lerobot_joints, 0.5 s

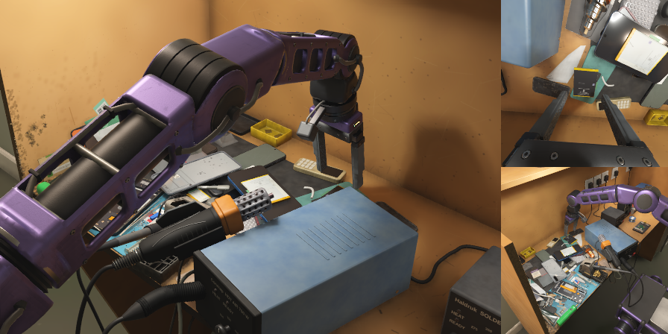R joints -3 66 13 44 -15 59 13, 750 91 857, 21 1 -98, 0 100 1, 67. Torso joints 79. Camera -68 -455 1493, 62 57 -54, 68 -73 1
{"j1.pos": -2.8, "j2.pos": 65.7, "j3.pos": 12.5, "j4.pos": 44.2, "j5.pos": -14.6, "j6.pos": 58.9, "j7.pos": 13.4, "grip.pos": 84, "t1.pos": 79.0}

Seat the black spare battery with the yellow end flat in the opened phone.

{"j1.pos": -3.1, "j2.pos": 70.3, "j3.pos": 12.0, "j4.pos": 42.2, "j5.pos": -14.7, "j6.pos": 56.2, "j7.pos": 13.2, "grip.pos": 84, "t1.pos": 79.0}
